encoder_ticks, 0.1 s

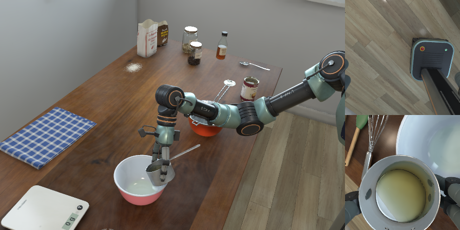R joints 34 22 84 -133 103 -72, 609 -283 160, 23 42 -88, -14 -88 -46, 71, tips 0 -48 145, 12 40 146, -12 41 146. L joints 13 121 139 -59 77 -48, 314 326 345, 0 0 -100, 0 -100 0, 126, tips 0 75 145, 12 -74 147, -12 -74 147. Torso joints 681. Camera 871 367 899, -32 -74 -60, -93 35 7
2439,2297,2999,532,3225,1233,71,0,-48,145,12,40,146,-12,41,146,2197,3420,3627,1374,2923,1497,126,0,75,145,12,-74,147,-12,-74,147,681

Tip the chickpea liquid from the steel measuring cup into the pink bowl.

2463,2313,2924,608,3209,1283,56,0,-23,142,12,20,143,-12,21,143,2198,3418,3628,1373,2926,1499,126,0,75,145,12,-74,147,-12,-74,147,681
